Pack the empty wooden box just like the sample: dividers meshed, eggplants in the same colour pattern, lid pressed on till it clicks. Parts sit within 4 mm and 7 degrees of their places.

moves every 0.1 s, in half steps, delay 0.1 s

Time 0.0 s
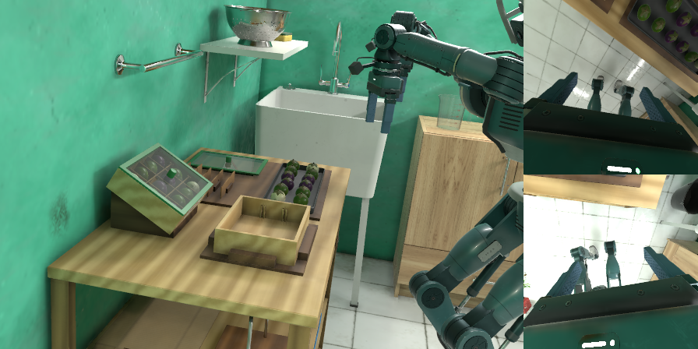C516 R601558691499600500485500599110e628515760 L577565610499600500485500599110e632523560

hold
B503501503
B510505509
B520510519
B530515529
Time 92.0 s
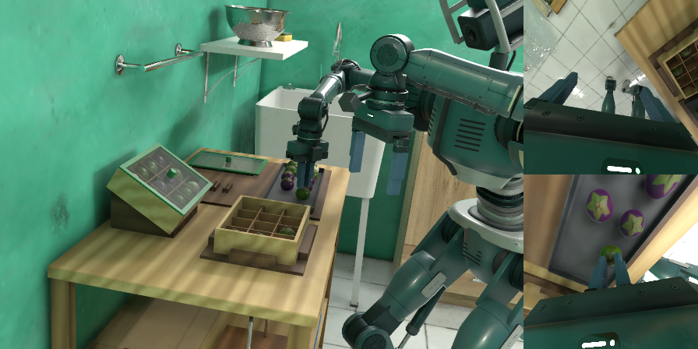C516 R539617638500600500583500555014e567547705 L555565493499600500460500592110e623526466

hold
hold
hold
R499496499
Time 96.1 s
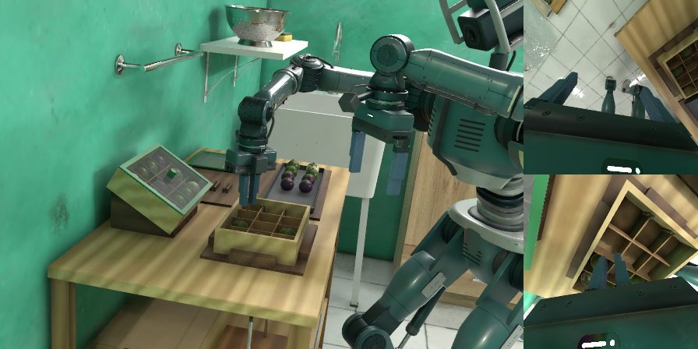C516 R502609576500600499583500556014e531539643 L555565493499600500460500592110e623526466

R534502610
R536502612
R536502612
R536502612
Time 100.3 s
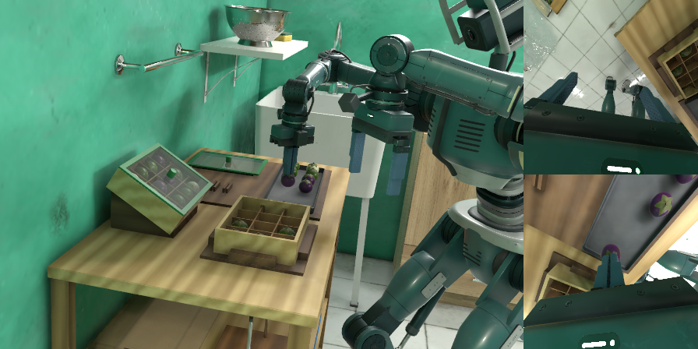C516 R527605626500600501583500556002e552539692 L555565493499600500460500592110e623526466

R494488391497500500500
R494492391e450478402
R495496389
R495498389
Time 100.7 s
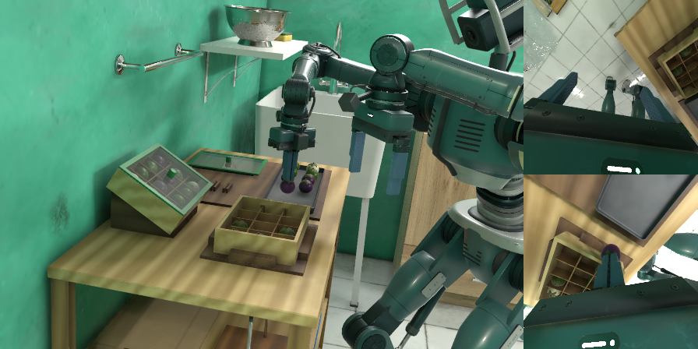C516 R525601600500600500583500556002e539534672 L555565493499600500460500592110e623526466

R495502389
R494500388
R495500389
R494500391e495500395
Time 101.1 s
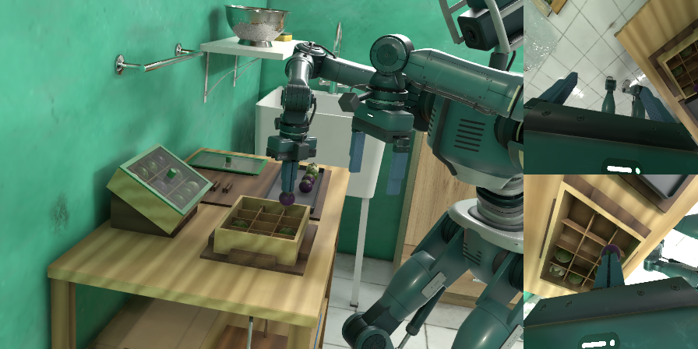C516 R524601577500600500583500556002e532533649 L555565493499600500460500592110e623526466

R494502391e502504391
R494502394e509508396
R495518406
R496536428
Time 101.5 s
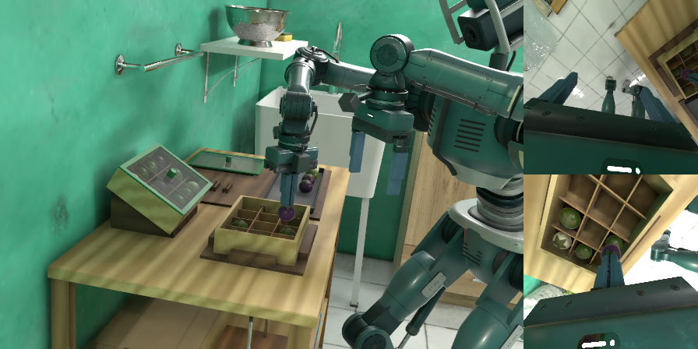C516 R522601554500600500583500556002e532534626 L555565493499600500460500592110e623526466

R496550460
R496556487
R496550501
R499536501
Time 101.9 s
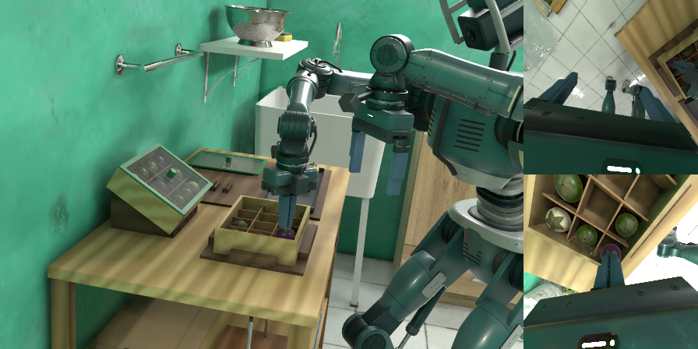C516 R522611544500600500583500556002e534541616 L555565493499600500460500592110e623526466

R499518501
hold
hold
R501500501
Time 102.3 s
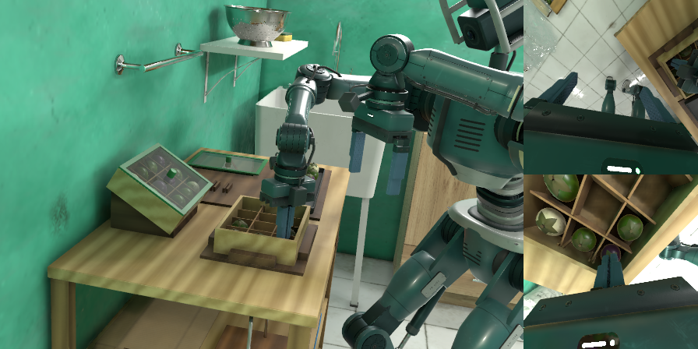C516 R522615544500600500583500556002e534543615 L555565493499600500460500592110e623526466

R501500501500500500512
R500500500
hold
hold
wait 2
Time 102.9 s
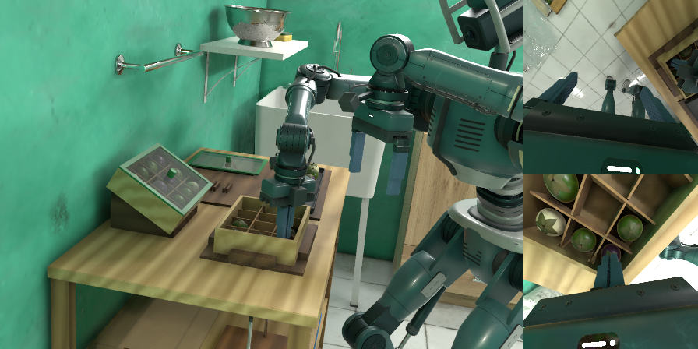C516 R522616544500600500583500556004e534543616 L555565493499600500460500592110e623526466

hold
hold
R501496501
R501480504
R501462516
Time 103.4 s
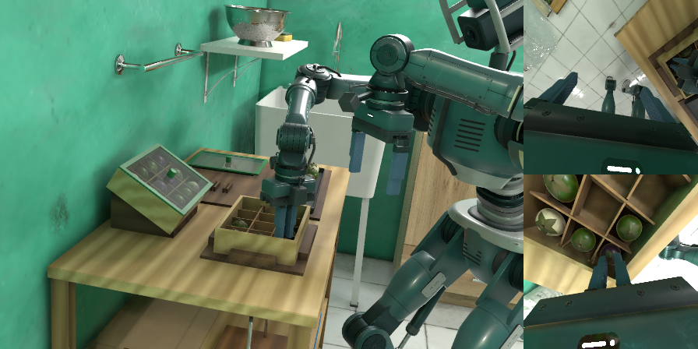C516 R522615544500600500583500556014e534543616 L555565493499600500460500592110e623526466

R505464547
R511478580
R516492600
R519498605
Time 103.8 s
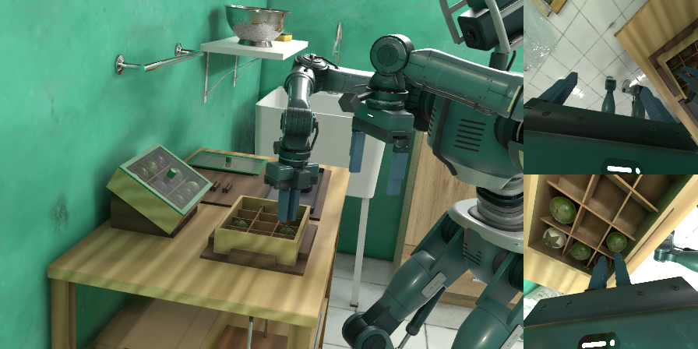C516 R524609556499600499583501556014e532538626 L555565493499600500460500592110e623526466

R519502605e501482603
R517502607
R519502608
R519502608
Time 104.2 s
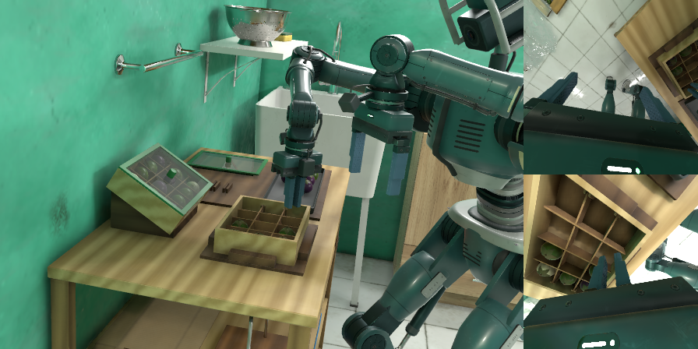C516 R528609578499600499583501556014e532535647 L555565493499600500460500592110e623526466

R519502605
R520502607
R519502608501500499500
R519500608
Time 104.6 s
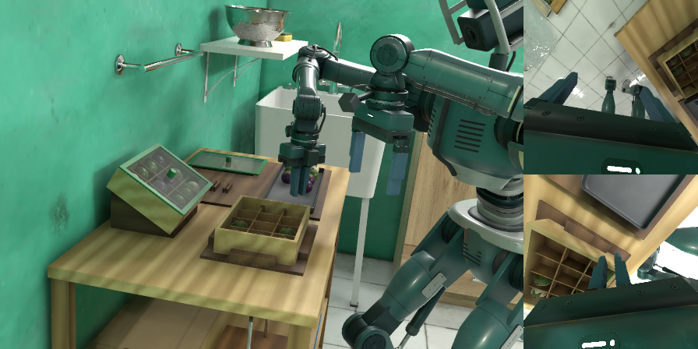C516 R532609600499600499583501556014e538536670 L555565493499600500460500592110e623526466

R519500605
R517502607
R517502607
R519502605
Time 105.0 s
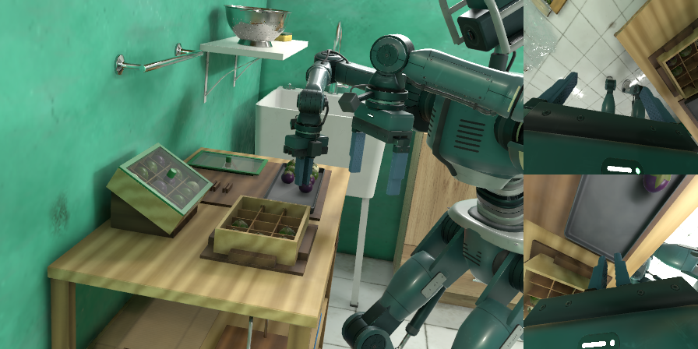C516 R536610623500600499583501556014e551541692 L555565493499600500460500592110e623526466

R519500600
R515500593
R513500581
R512502568
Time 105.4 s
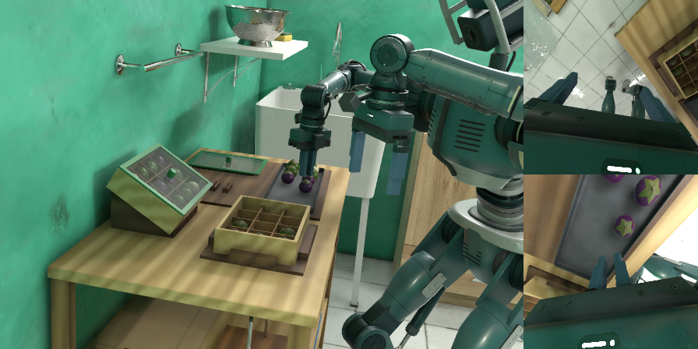C516 R540610643500600499583501556014e572548708 L555565493499600500460500592110e623526466

R509502554
R507500540
R503500521e523516504
Re506510500
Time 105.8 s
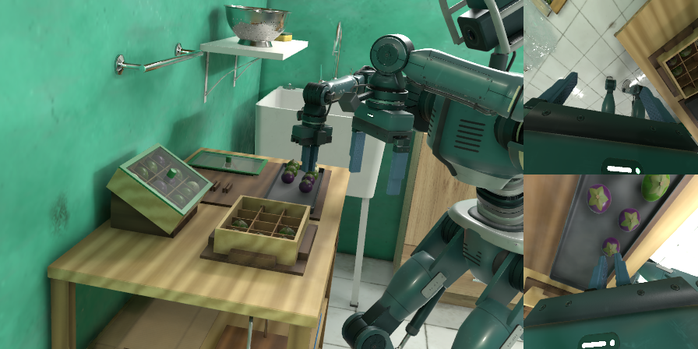C516 R542610653500600499583500556014e586552714 L555565493499600500460500592110e623526466

R499500501
hold
hold
R499516499
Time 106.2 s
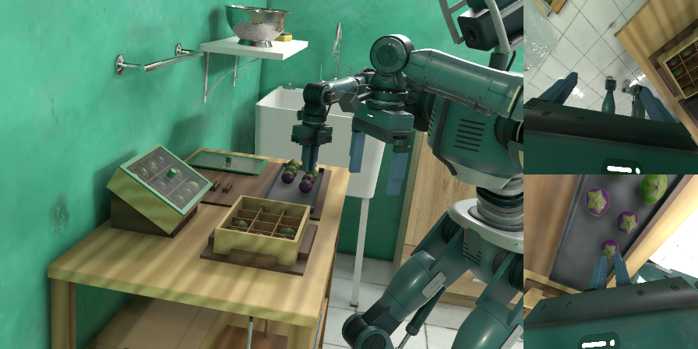C516 R542610654500600500583500556014e587554714 L555565493499600500460500592110e623526466

R497534497
R499538499
R500530500
R500518500500500500500
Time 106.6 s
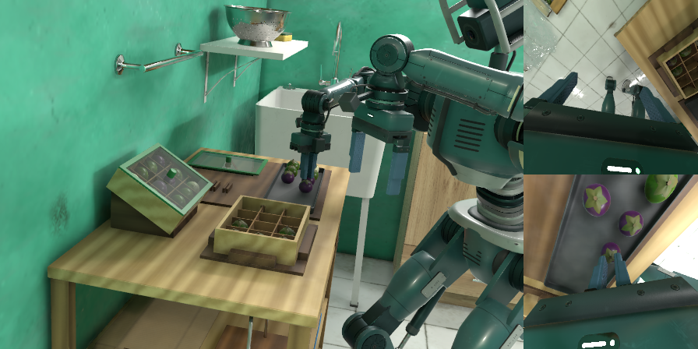C516 R542616654500600500583500556014e586553713 L555565493499600500460500592110e623526466

hold
hold
hold
R500498500500500500486
hold
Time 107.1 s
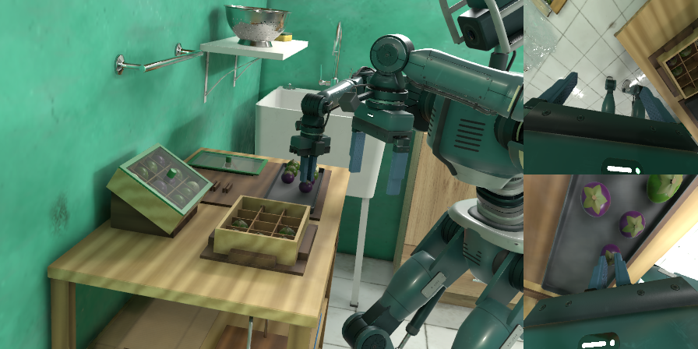C516 R542618654500600500583500556014e585553713 L555565493499600500460500592110e623526466

hold
hold
hold
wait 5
R500488497
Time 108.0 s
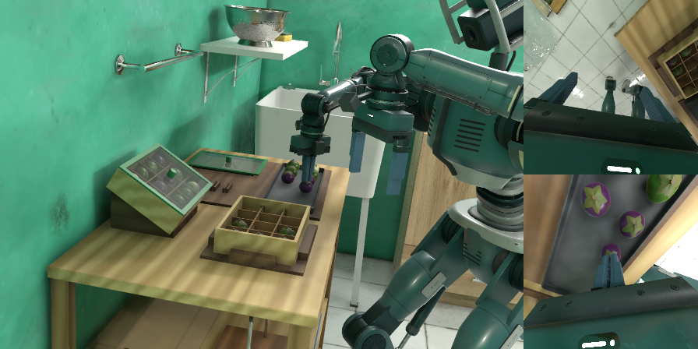C516 R542617654500600500583500556002e585553713 L555565493499600500460500592110e623526466

R497468491
R490456471
R480460440
R472468414
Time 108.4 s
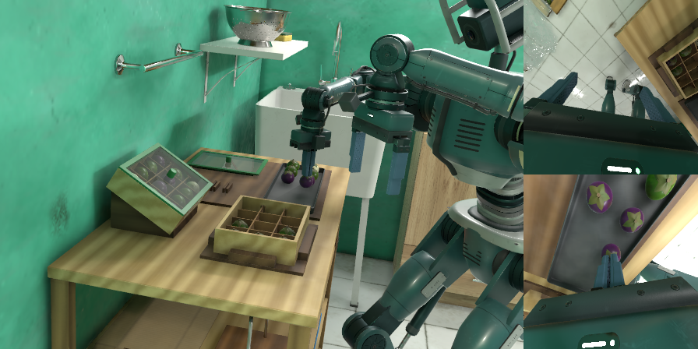C516 R541613652500600500583500556002e583552713 L555565493499600500460500592110e623526466

R468476401
R467480400
R467480397e405450422
R467478397
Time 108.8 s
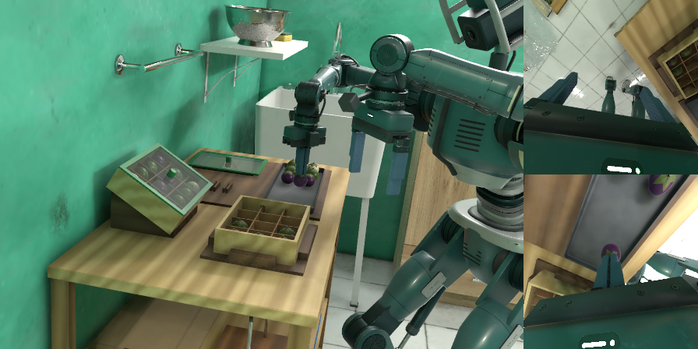C516 R535607634500600501583499556002e561543701 L555565493499600500460500592110e623526466

R465478398
R467484397
R467488397
R468494396
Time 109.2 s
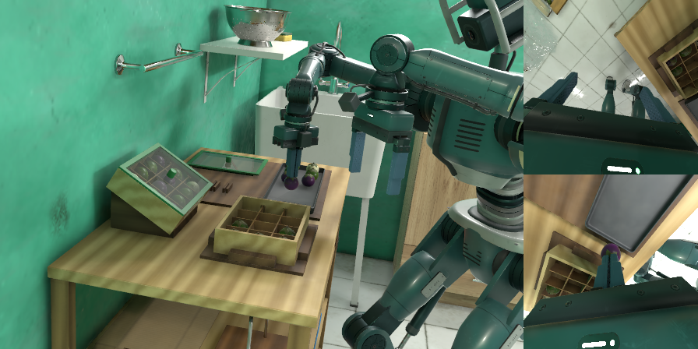C516 R528602613500600500583500556002e544534681 L555565493499600500460500592110e623526466

R467496394
R466500395e466490393
R467500397
R465502398
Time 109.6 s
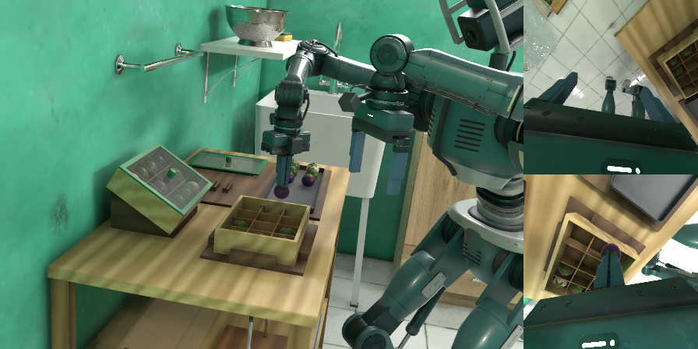C516 R521601591501600500583499556002e535532659 L555565493499600500460500592110e623526466

R465502398
R468510407
R475526420
R481546447
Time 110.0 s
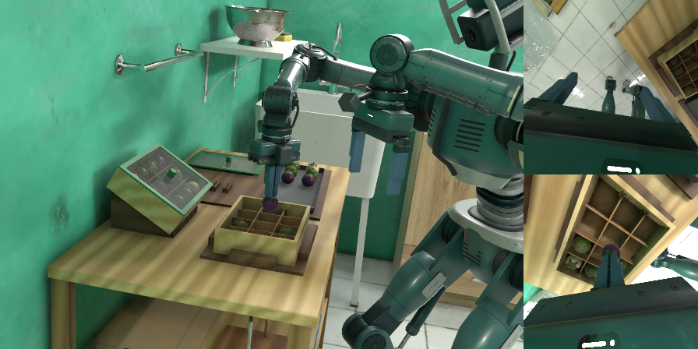C516 R513602567501600500583499556002e531534637 L555565493499600500460500592110e623526466

R490556477
R494554497
R498542504
R500528503
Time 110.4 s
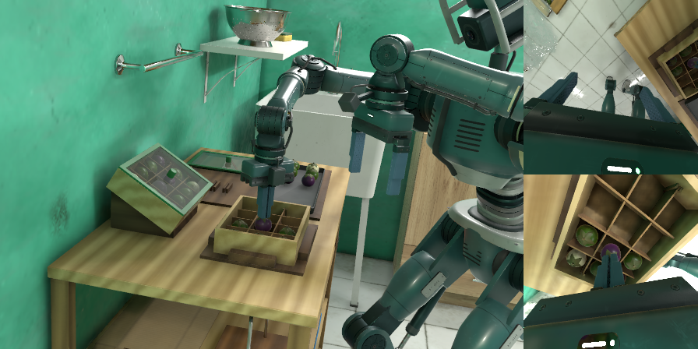C516 R511612560500600500583500556002e531540629 L555565493499600500460500592110e623526466

R500514500
R500504500
hold
hold
